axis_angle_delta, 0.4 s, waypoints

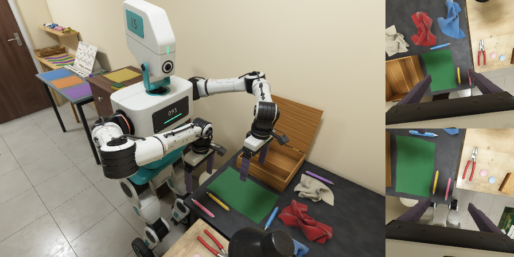R 339 -51 200, -1 0 -100, 0 -100 0, 119. L 497 82 268, 0 0 -100, -7 -100 0, 119. Base. Camera 717 -525 883, -54 62 -58, 75 66 0

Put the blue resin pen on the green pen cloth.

right position: 0.1 0.2 -2.0; rotation: 0.94 0.31 0.10 0.1; gripper: 10.6
left position: 1.5 0.5 -2.9; rotation: 0.00 0.01 -1.00 11.9; gripper: 10.6
base: 0.0 0.0 0.0
